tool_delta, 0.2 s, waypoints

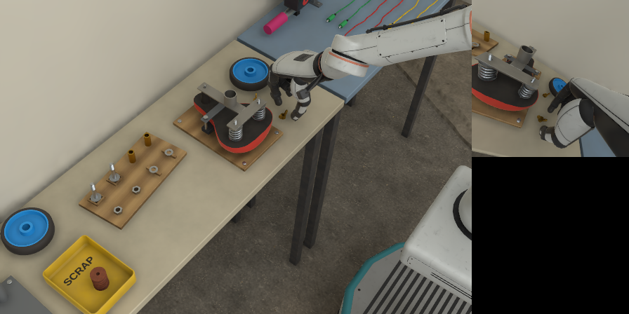R 129 1114 1052, -3 100 2, -64 -3 77, 21, tips 22 37 177, 22 96 178, 9 62 106, -14 57 94, -30 55 84. Base. Camera 1146, 0 78 62, 100 0 0

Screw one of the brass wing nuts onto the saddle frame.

R501500509500500502493t500504500i500494500m500500500r500500500l500500500 B500500500
